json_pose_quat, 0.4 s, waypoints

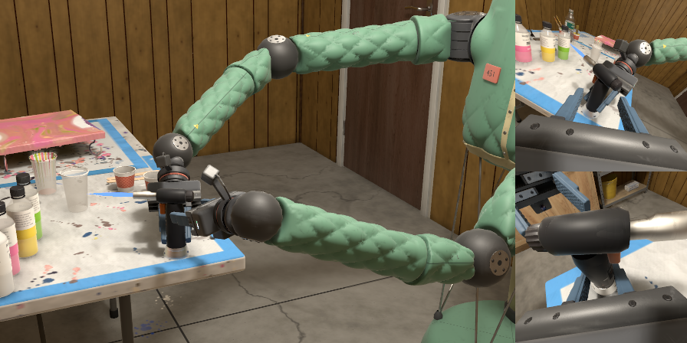R 1040 59 41, 23 76 -60, 96 -29 0, 38. L 1023 119 117, 26 -93 -27, -95 -29 11, 63. Camera 1387 1270 629, -38 -86 -34, -92 40 0
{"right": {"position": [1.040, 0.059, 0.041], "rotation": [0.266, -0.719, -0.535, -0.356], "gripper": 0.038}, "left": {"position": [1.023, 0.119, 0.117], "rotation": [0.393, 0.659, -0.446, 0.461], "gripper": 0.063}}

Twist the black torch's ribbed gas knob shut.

{"right": {"position": [1.040, 0.058, 0.041], "rotation": [0.266, -0.717, -0.533, -0.361], "gripper": 0.000}, "left": {"position": [0.999, 0.110, 0.125], "rotation": [0.398, 0.725, -0.197, 0.527], "gripper": 0.042}}
